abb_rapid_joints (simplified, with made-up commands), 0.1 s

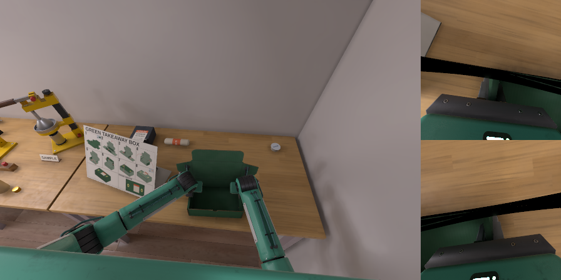R joints 4 -4 -15 88 -8 -74 15, 543 -112 905, 33 1 -94, 2 -100 0, 9. L joints 20 22 -53 89 15 -72 51, 537 128 901, 32 1 -95, 2 -100 0, 9. Torso joints 942. Base. Camera 133 6 1732, 67 5 -74, 7 -100 0
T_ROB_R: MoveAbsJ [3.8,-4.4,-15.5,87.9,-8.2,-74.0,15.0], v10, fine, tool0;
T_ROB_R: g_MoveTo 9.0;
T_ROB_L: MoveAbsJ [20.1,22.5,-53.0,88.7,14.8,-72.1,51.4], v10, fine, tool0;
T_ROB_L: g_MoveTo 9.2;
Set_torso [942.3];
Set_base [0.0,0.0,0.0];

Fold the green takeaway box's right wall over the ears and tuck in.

T_ROB_R: MoveAbsJ [3.6,-4.4,-15.8,87.7,-9.3,-73.5,15.4], v20, fine, tool0;
T_ROB_R: g_MoveTo 0.0;
T_ROB_L: MoveAbsJ [19.9,22.7,-53.2,88.9,13.6,-71.4,51.9], v20, fine, tool0;
T_ROB_L: g_MoveTo 0.0;
Set_base [0.0,0.1,0.0];
